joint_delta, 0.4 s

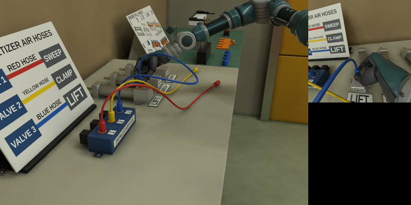R joints 107 61 -125 94 110 -12 45, 644 -208 928, 16 71 -69, 98 -21 1, 5, tips 17 33 124, 16 60 125, 7 45 62, -10 43 56, -22 42 51. Torso joints 622. Base. Camera 292 835 1332, 25 -88 -41, -96 -27 -1

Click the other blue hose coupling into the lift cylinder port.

R487497496500494514501495t502532485i506469484m500499501r500500500l500500500 B500500500
